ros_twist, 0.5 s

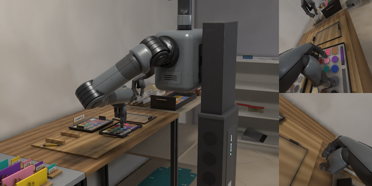R 511 -386 131, 1 -1 -100, 100 -9 1, 16, tips 17 30 124, 25 63 124, 6 63 124, -13 40 67. L 402 -36 62, 0 -1 -100, -50 87 -1, 47, tips 17 -3 124, 27 -89 125, 6 -44 75, -13 -40 67. Base. Camera -609 1496 611, 50 -84 -21, -86 -51 -1

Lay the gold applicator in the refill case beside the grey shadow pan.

right_twist: {linear: {x: 0.000, y: 0.000, z: 0.000}, angular: {x: 0.00, y: 0.00, z: 0.00}}
right_gripper: {position: 0.016}
right_thumb: {thumb_x: 0.000, thumb_y: 0.000, thumb_z: 0.000}
right_index: {index_x: 0.000, index_y: 0.000, index_z: 0.000}
right_middle: {middle_x: 0.000, middle_y: 0.000, middle_z: 0.000}
right_ring: {ring_x: 0.000, ring_y: 0.000, ring_z: 0.000}
left_twist: {linear: {x: 0.070, y: 0.139, z: -0.001}, angular: {x: 0.00, y: 0.01, z: 0.70}}
left_gripper: {position: 0.047}
left_thumb: {thumb_x: 0.000, thumb_y: 0.000, thumb_z: 0.000}
left_index: {index_x: 0.000, index_y: 0.000, index_z: 0.000}
left_middle: {middle_x: 0.000, middle_y: 0.000, middle_z: 0.000}
left_ring: {ring_x: 0.000, ring_y: 0.000, ring_z: 0.000}
cmd_vel: {linear: {x: 0.000, y: 0.000}, angular: {z: 0.000}}
